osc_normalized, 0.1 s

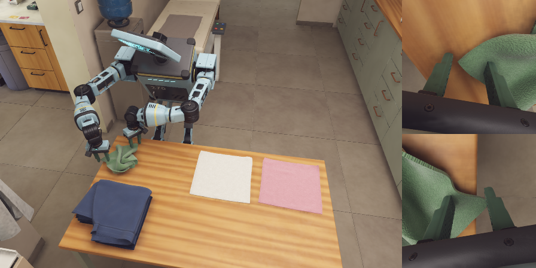R 639 -220 825, -1 6 -100, 22 -97 -6, 41. L 486 -94 815, 9 -4 -100, 81 -57 10, 43. Base. Camera 1586 494 2033, -71 -13 -69, -18 98 0

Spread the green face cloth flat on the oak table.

[-0.022, -0.013, 0.022, 0.000, 0.000, 0.000, 0.26, 0.000, 0.000, 0.000, 0.000, 0.000, 0.000, 0.22, 0.000, 0.000, 0.000]
